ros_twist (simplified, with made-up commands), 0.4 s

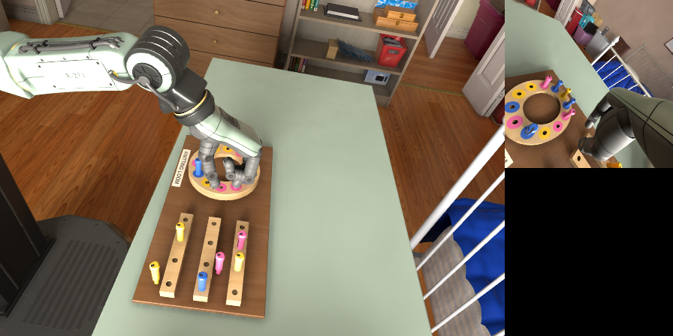R 529 -21 101, -1 -15 -99, 95 32 -6, 10, tips 20 35 149, 21 77 151, 8 52 90, -13 48 79. Camera 573 -466 582, 0 71 -70, 98 13 13

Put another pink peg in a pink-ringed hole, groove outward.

twist: {linear: {x: 0.094, y: -0.172, z: -0.012}, angular: {x: -0.47, y: -0.32, z: -0.06}}
gripper: {position: 0.010}
thumb: {thumb_x: 0.000, thumb_y: 0.000, thumb_z: 0.000}
index: {index_x: 0.000, index_y: 0.000, index_z: 0.000}
middle: {middle_x: 0.000, middle_y: 0.000, middle_z: 0.000}
ring: {ring_x: 0.000, ring_y: 0.000, ring_z: 0.000}
